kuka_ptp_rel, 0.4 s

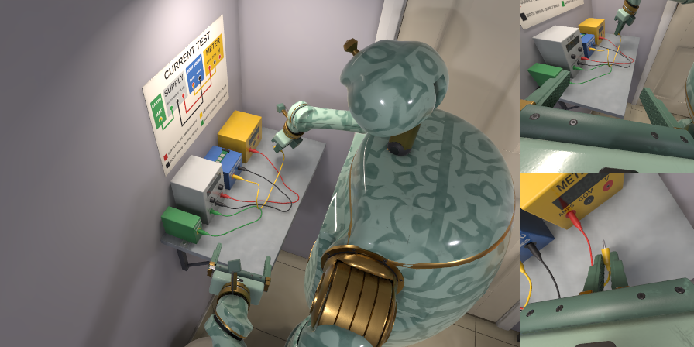R joints -9 49 -1 116 56 -90 70, 387 -436 80, 40 -18 -90, -38 -93 1, 11. L joints 7 57 -45 133 -107 26 -62, 296 69 190, 27 -91 -32, -95 -21 -22, 110. Torso joints 439. Base. Camera 67 514 993, 26 -64 -72, -93 -38 0

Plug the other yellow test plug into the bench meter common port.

R: PTP_REL {A1 9.39, A2 3.10, A3 -5.63, A4 -16.88, A5 9.41, A6 15.90, A7 -33.52}
R: GRIP(0.2)
L: PTP_REL {A1 0.00, A2 0.04, A3 0.01, A4 -0.03, A5 0.17, A6 -0.03, A7 -0.12}
